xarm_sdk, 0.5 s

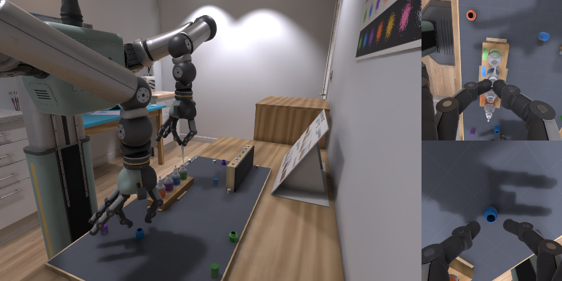R 455 -220 71, -3 -2 -100, -65 -76 3, 28, tips 0 -24 145, 23 103 129, 0 22 146, -23 102 130. L 417 77 189, -5 0 -100, 100 1 -5, 0, tips 0 10 145, 23 -87 142, 0 -7 147, -23 -84 142. Base. Camera 815 -634 440, -36 89 -29, 92 38 2
right.set_servo_cartesian([455.3, -219.6, 70.5, 178.0, 0.3, -40.6])
right.set_gripper_position(190)
right.move_thumb(0.0, -23.7, 145.1)
right.move_index(23.0, 102.5, 129.2)
right.move_middle(0.0, 22.2, 146.5)
right.move_ring(-23.0, 102.2, 129.5)
left.set_servo_cartesian([417.0, 77.4, 189.3, -176.9, 0.1, 90.4])
left.set_gripper_position(0)
left.move_thumb(0.0, 10.0, 144.8)
left.move_index(23.0, -86.5, 141.5)
left.move_middle(0.0, -6.9, 146.9)
left.move_ring(-23.0, -84.0, 142.4)
base.move(0.0, 0.0, 0.0)

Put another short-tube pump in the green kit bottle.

right.set_servo_cartesian([455.4, -219.8, 70.4, 178.0, 0.3, -40.6])
right.set_gripper_position(191)
right.move_thumb(0.0, -23.9, 145.1)
right.move_index(23.0, 102.3, 129.9)
right.move_middle(0.0, 22.3, 146.4)
right.move_ring(-23.0, 102.3, 129.4)
left.set_servo_cartesian([417.8, 76.4, 157.4, -174.4, 0.4, 90.4])
left.move_thumb(0.0, 4.2, 142.3)
left.move_index(23.0, -91.4, 138.0)
left.move_middle(0.0, 2.0, 142.9)
left.move_ring(-23.0, -83.6, 142.6)
base.move(0.0, -0.1, 0.0)
